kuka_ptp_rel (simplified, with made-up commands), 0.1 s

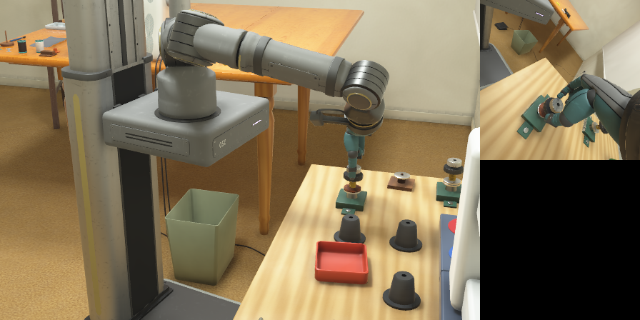R joints 59 74 72 72 147 -86 78, 485 -86 73, 0 -1 -100, -29 96 -1, 24, tips 13 14 105, 13 65 105, 6 37 62. Torso joints 488. Base. Camera 842 -1147 544, -45 80 -38, 87 49 0

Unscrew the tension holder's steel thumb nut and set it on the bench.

PTP_REL {A1 2.97, A2 0.26, A3 1.38, A4 3.80, A5 -1.64, A6 4.27, A7 5.74}
